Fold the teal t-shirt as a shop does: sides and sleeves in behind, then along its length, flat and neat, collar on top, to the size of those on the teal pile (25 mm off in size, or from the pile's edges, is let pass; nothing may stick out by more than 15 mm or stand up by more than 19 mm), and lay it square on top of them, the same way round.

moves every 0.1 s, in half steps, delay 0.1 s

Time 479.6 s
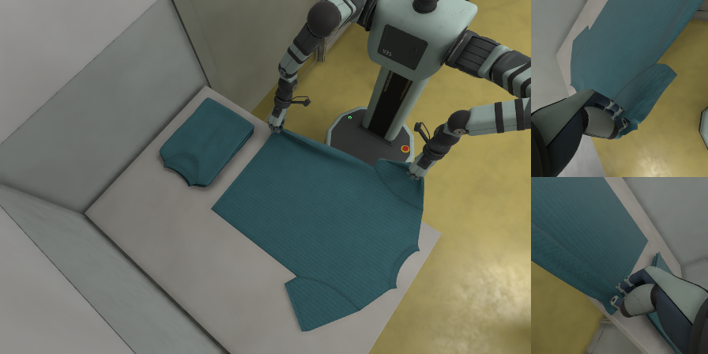C568 R484776411505600507438509422000t513537602i516550605m504549605r489544602e523663429 L601766354516596521561474575000t513461602i516450605m503452604r490456602e661672352

R493490496507500493500 L478460476
R493492493508500494500 L473462471
R490492490508500494500 L468462464499500501500
R490492487508500494500 L462462455
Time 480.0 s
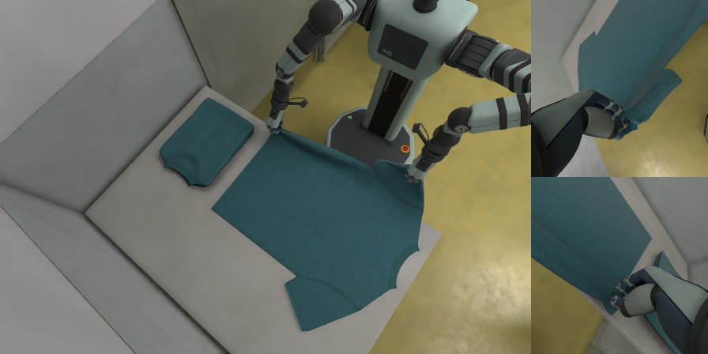C568 R483774409510599513439517423000t513537602i516550605m504549605r489544602e524662429 L596758348516597520561475575000t513461602i516450605m503452604r490456602e660667353

R490492487510500493500 L459464450499500501500
R488492486510500493500 L454470444499500501500
R484494485508500491500 L449476440497500503500
R486496483510500490500 L446482435
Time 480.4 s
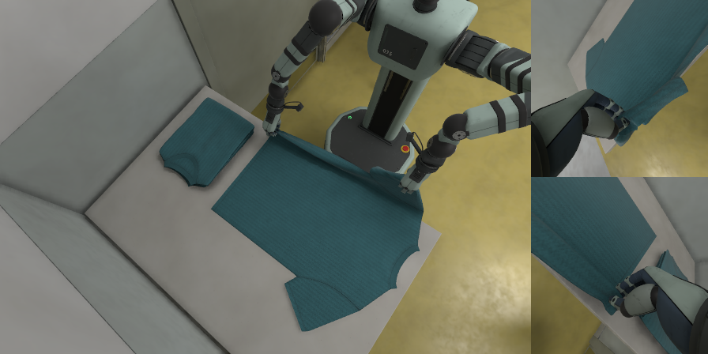C568 R480772406516597520439525425000t513537602i516550605m504549605r489544602e524662429 L587751335514597519561476575000t513461602i516450605m503452604r490456602e654664354

R486498483511500491500 L442488433
R484500482510500493500m500492497 L442498433496500501500
R484500482510500493500 L443506432e436522486
R486502483511500491500 L446512435
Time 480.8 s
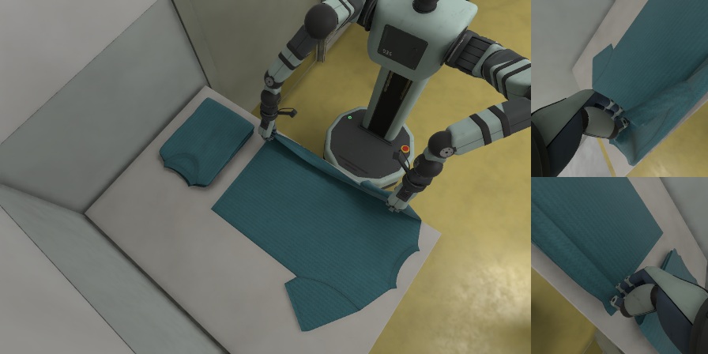C568 R477772402522593528441535427000t513537602i516550605m503549605r489544602e521665428 L574749320514598517561478576000t513461602i516450605m503452604r490456602e642664352

R487504485511500491500i501483493 L449520437499500501500
R487506485510500493500t503522489 L452526443497500503500
R487506488507500493500 L458530449
R491506489507500493500 L462534455497500503500
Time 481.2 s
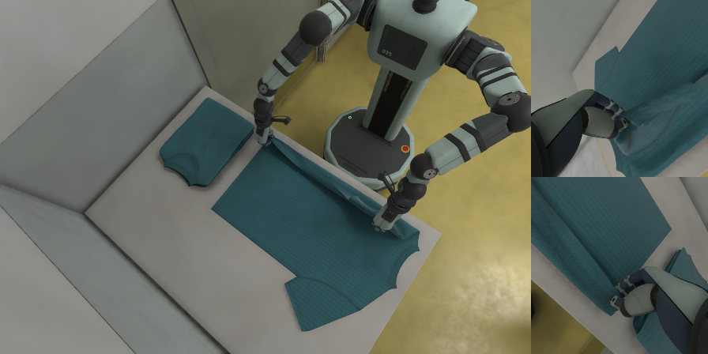C568 R474773398528589535444545430000t514537602i517550605m503549605r489544602e518670428 L563755306513598517561479576000t513461602i516450605m503452604r490456602e628670350

R493508490508500494500t503522488m501492496r500499500 L468536464
R493508493508500494500i500482493m501491496 L475536468
R494508494508500494500 L480536475496500501500
R496508496506500494500 L483536481
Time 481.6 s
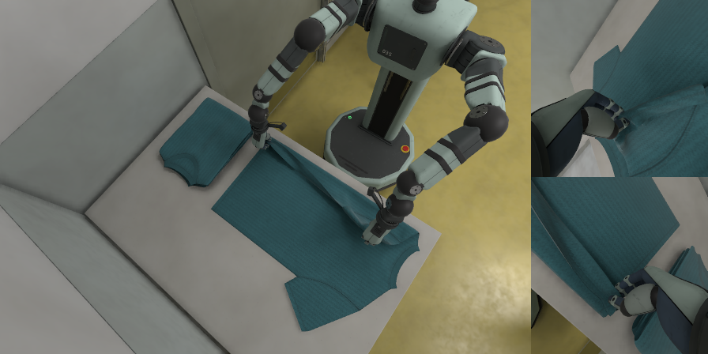C568 R472775396533585541446552434000t514537603i518550606m504549605r489543602e514676428 L556763297512598516562480576000t513461602i516450605m503452604r490456602e616680349

R497506497506500494500 L487534485
R499506499507500496500t502523487 L491530489
R500506500506500497500 L494528492499500501500
R500506500503500497500 L496524496
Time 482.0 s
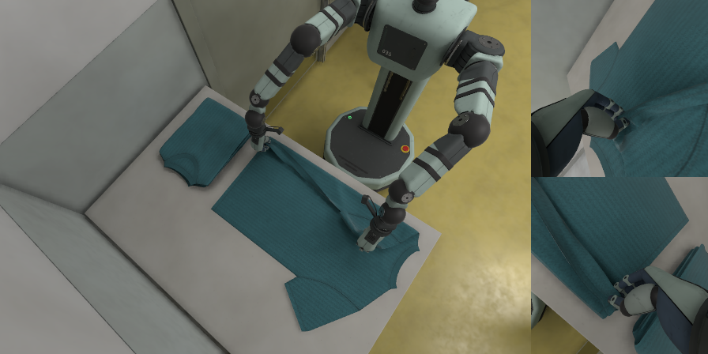C568 R471777395536582545448557436000t515536603i519549606m504549605r489543602e511680428 L553770294512598514562482576000t513461602i516450605m503452604r490456602e611687349

R500504500503500497500 L499522499499500501500
R501504501503500497500 L500520500
R500504500503500497500 L500518500499500501500
R500502503503500497500 L501516501
